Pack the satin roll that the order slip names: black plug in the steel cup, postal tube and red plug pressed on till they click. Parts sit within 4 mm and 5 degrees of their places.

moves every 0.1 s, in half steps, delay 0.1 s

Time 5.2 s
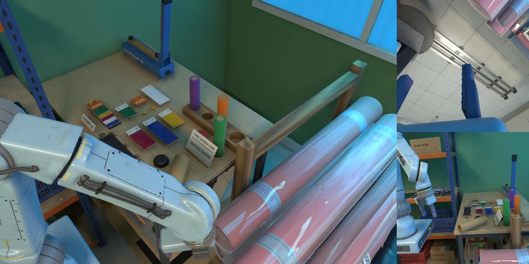C544 R502673333512598514599487506072e426581329

hold
B500505500
B500518500
B500533500
B499543500
B499543500
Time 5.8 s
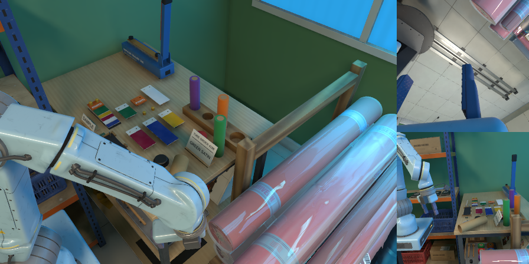C544 R496673340512598514599487506072e421581334

B500533500
B500515500
hold
hold
hold
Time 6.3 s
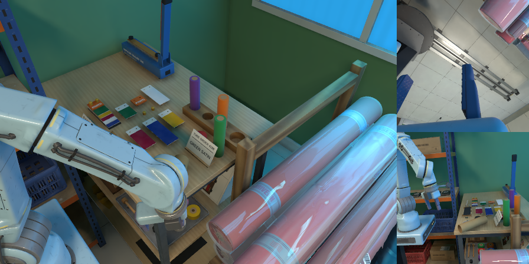C544 R488673348512598514599487506072e412581344

hold
hold
R500500500498496500494
R498500500496490503500
R498500500494480503500
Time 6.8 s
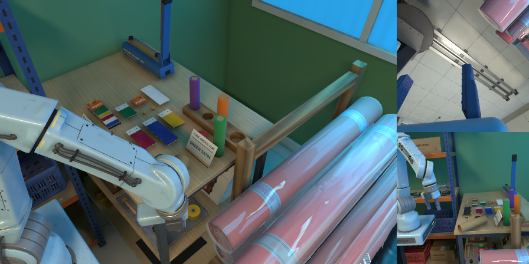C544 R488673348512598513599487509069e412581344

R498500502493474505500
R497502505491470506500
R497504507491466506500
R495504507489464506500
R495504509489464508500
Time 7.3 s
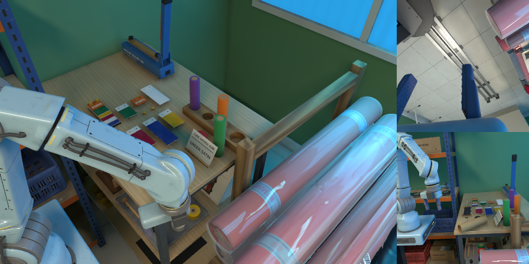C544 R487673349504600508593493536066e415582345

R496506511489464508500
R496506511491464506500
R494506513491464506500
R494508513489464506500
R494508515489464506500
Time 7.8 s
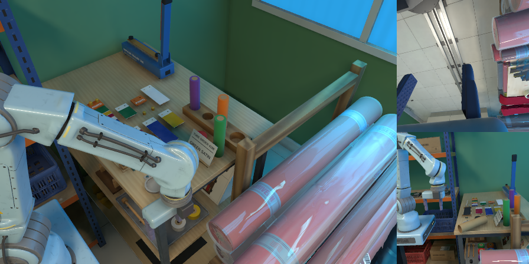C544 R486675352496600498576504565066e418582346

R494508515489464508500
R494508515491466508500
R494508515491466506500
R494508515491464506500
R495510517489464506500
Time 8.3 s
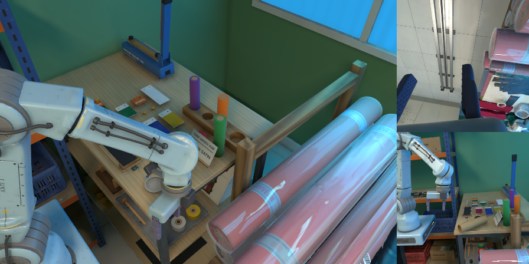C544 R484677356493599487549515586066e420583348

R495510519489464506500
R493510517489464506500
R495510517491464508500
R495510519491464508500
R495510519491464506500
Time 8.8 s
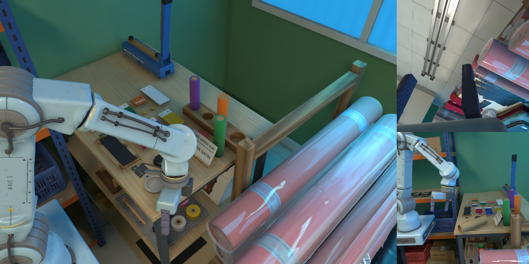C544 R483680361493597475516526595066e423584351

R493510519489464506500
R495510519489464506500
R495510521491464506500
R495510519491464506500
R495510519489464506500
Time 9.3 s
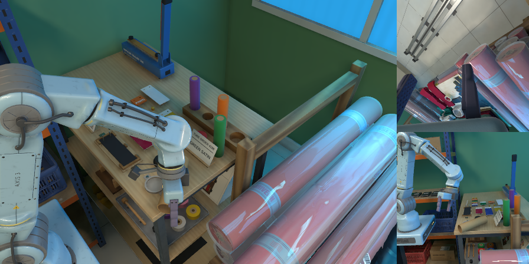C544 R481682366498594465482534592066e425585355

R495512521489464508500
R495510521491464508500
R495510521491464506500
R495512521491464506500
R495512521489464506500
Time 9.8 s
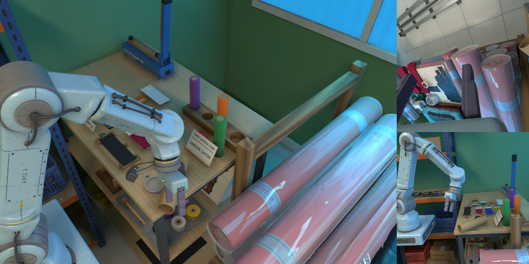C544 R480685372506590457450540577066e427586359

R495510521489466506500
R496510523489464506500
R496510523491464508500e510506509
R495512521491464508500
R497512521491464506500
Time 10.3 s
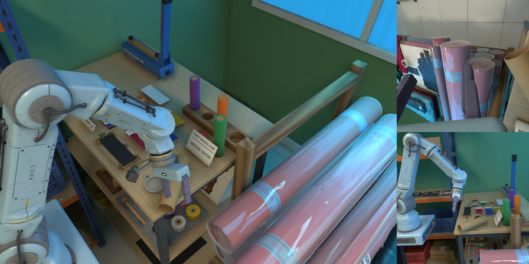C544 R479688378516586452425542551066e429588362

R496510523489464506500
R496510523489464506500
R495510521491464506500
R496510523491464508500
R495510521489464508500
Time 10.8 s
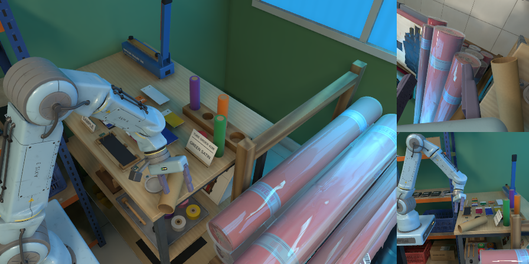C544 R478691383528583451411541519066e430589366

R497510521489464506500
R498510523491466506500
R496510523491464506500
R496512523489464506500
R496512523489464506500
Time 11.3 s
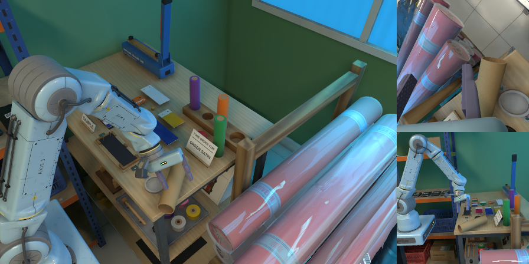C544 R477694390539580455408535484066e430590370

R496512525491466508500
R494512527491466508500
R493514532491464506500
R491516534489464506500
R490518536489464506500
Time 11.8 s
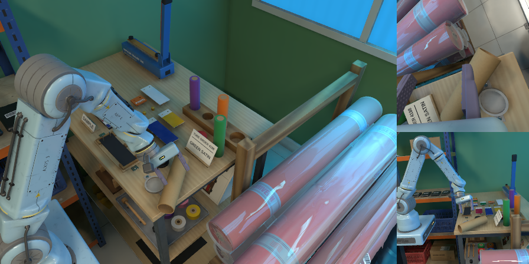C544 R476698397548579462417527451066e431591373

R492520538491464506500
R491520542491464506500e513512518
R487522545491464508500
R486524551491464508500
R485526555491464506500
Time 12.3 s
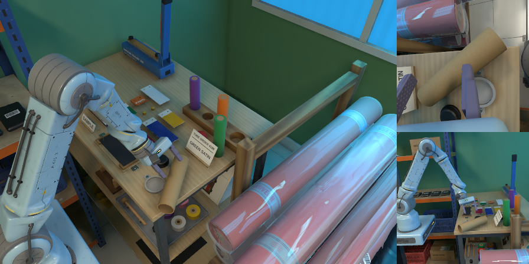C544 R473703408554579472437516424066e433595379

R484530560491464506500
R482532564491464508500
R479536570491464508500
R478538577491464506500
R478538575491466506500
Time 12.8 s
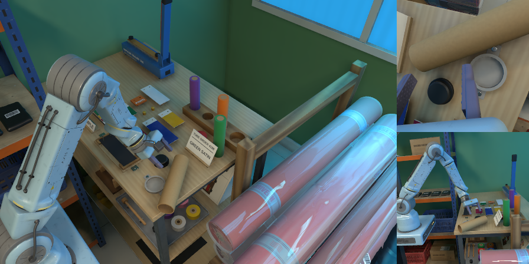C544 R469712426557581484466505406066e436601390

R479536568493470505500
R486532549496480503500
R494524523
R497514507500498502500
hold
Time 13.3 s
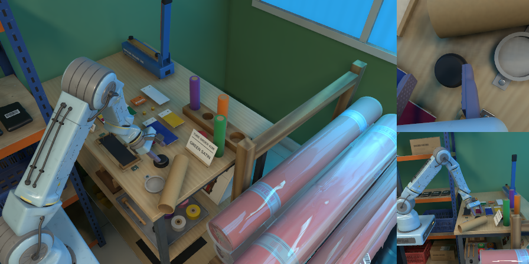C544 R465720439557582491484500401066e438609401

R500500500500500500500
hold
hold
R504506497
R505512495
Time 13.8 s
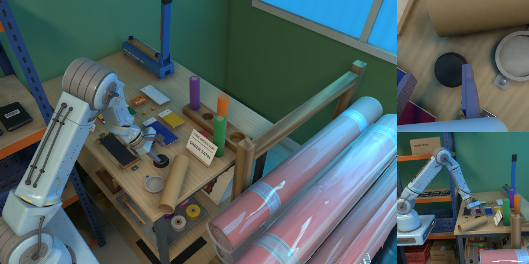C544 R465720439557582491485500401066e438610401

R503522495e515514508
R502526500
R502522502
R501516504
hold
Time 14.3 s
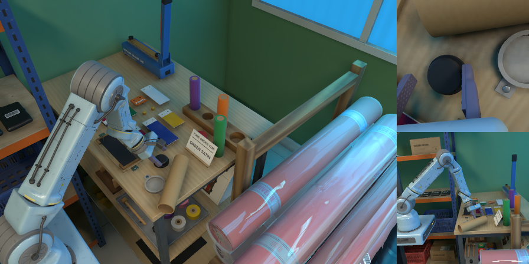C544 R466726439557582491484500401066e441613403

hold
R500500500500500500460
R500500500500500500460
R500500500500500500460
R500500500500500500460
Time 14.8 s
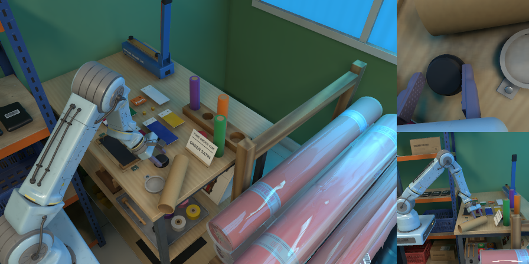C544 R466726439557582491484500401048e441614404

R500500500500500500490
R500500500500500500490
R500500500500500500490
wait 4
R500488500
R499476494
R497464472
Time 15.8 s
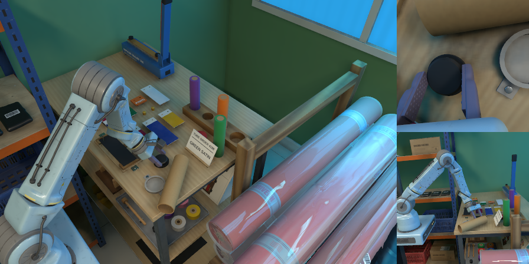C544 R466726439557582491485500401047e441614404

R495460448
R493470424
R491486410
R491498412
R492504428
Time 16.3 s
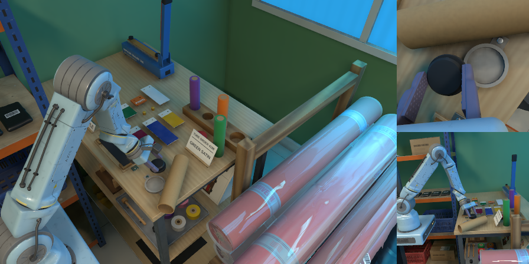C544 R464718424557582491485500401047e437603393

R495512456500500500500
R499516480
R499512496
hold
R500500500
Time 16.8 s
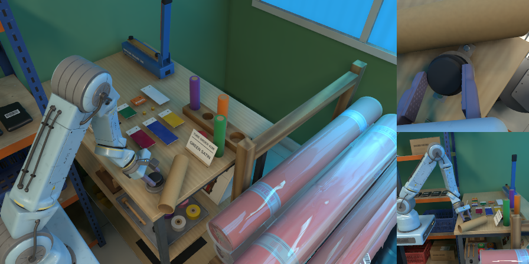C544 R463720413557582491484500401047e438602390

hold
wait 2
R498508500
R498518500
R500520500
R500520500
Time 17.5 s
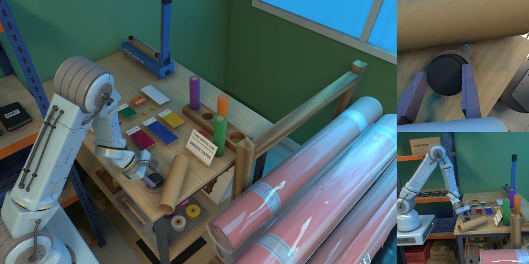C544 R462722413557582491484500401047e439604392

R500516500e515516508
R500514500
R502508500
hold
hold
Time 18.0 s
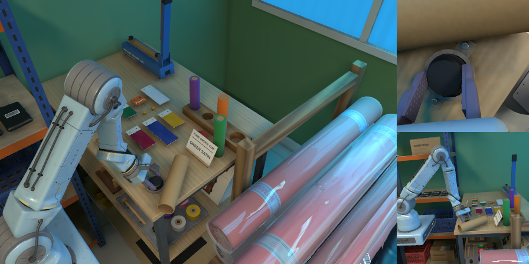C544 R463726413557582491484500401047e442607394

R500500500
hold
hold
hold
R500500500500500500519
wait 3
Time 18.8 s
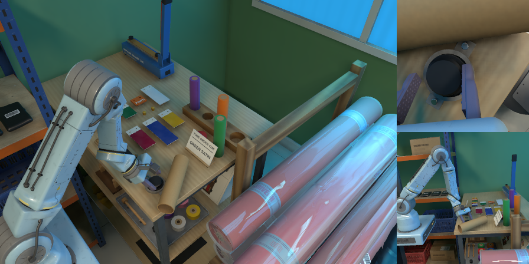C544 R463726413557582491484500401066e442607394

R500498498
R499490494
R503476493
R512456500500498500500
R527440514500494500493
